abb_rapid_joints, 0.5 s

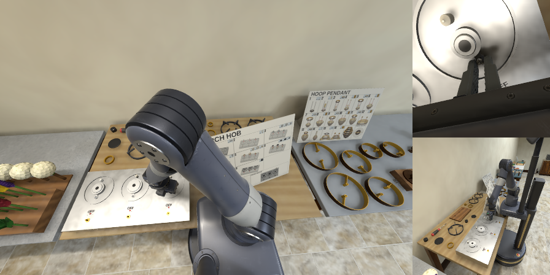R joints -63 41 111 0 28 81, 218 314 79, 0 0 -100, -30 -95 0, 12. Torso joints 582. Base. Camera 13 149 778, 59 -5 -81, -9 -100 0
MoveAbsJ [-63.3,40.8,110.6,-0.1,28.4,81.1], vmax, fine, tool0;
g_MoveTo 12.2;
Set_torso [581.5];
Set_base [0.0,0.0,0.0];

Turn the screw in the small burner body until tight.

MoveAbsJ [-62.7,40.3,111.6,-0.1,28.0,16.9], vmax, fine, tool0;
g_MoveTo 8.2;
Set_base [-0.1,0.0,0.0];
